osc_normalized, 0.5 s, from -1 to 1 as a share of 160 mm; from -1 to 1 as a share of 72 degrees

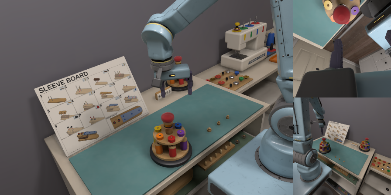R 368 199 274, 0 0 -100, -61 -79 0, 72. Camera -135 595 645, 72 -47 -51, -60 -79 -12

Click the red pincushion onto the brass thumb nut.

done
